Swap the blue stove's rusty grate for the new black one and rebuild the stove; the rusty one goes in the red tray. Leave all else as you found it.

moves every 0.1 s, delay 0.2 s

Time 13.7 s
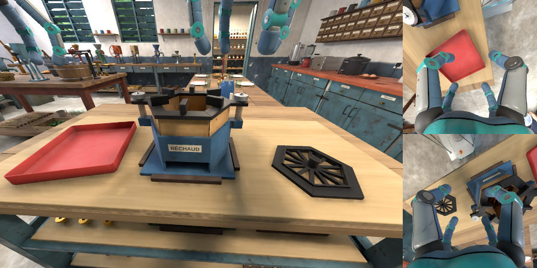C532 R511495299500600500484500599078t500451623i542500623m500542623r458500623e582441283 L430499311500600500535500406079t500550624i542500624m500458624r458500624e368463274 E506532

R508504520500540500500t500511500i494500500m500494500r506500500 L535502521501537500500t500489500i494500500m500506500r506500500e531500527
R509505521500540500500t500512500i494500500m500494500r506500500 L536504522501538500500t500488500i494500500m500506500r506500500e533506526
R509506521500540500500t500512500 L535506522500538500500t500488500e535507524
R509506521501540500500t500509498i484500495m500484495r516500495 L534508521500538500500t500491497i483500494m500517494r517500494
R509506520501540500500t500502500i499500500m500499500r501500500 L530512518500535499500t500497500i498500500m500502500r502500500
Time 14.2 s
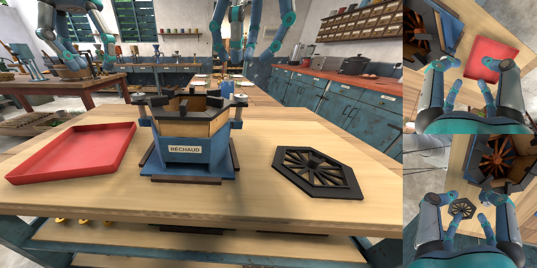C532 R516498312500600500556500583050t500466623i530500624m500530624r470500624e583441283 L450502323500600500465500406051t500534624i530500624m500470624r470500624e385464290 E506532

R508506519500540500500t500502500m500501500r499500500 L522518512500529499500t500498500i501500500m500499500r499500500
R507510518500540500500 L512519506501520500500
R507512518500541500500e496502502 L505511502501509500500
R506514515501537500500
R504516509501530500500 L500499499
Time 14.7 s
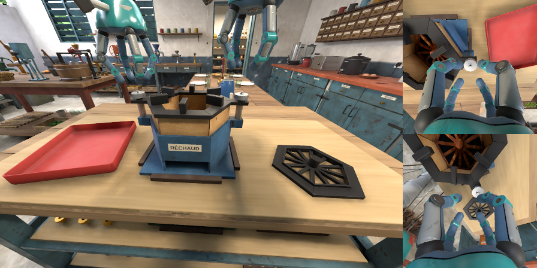C533 R521503323500600500598500521041t500472623i527500623m500527623r473500623e582442283 L462509331500600500423500436041t500528623i527500623m500473623r473500623e399468297 E506532

R502516503500521500500 L500499499500500500500
R501509501500510500500
R500503500
hold
hold
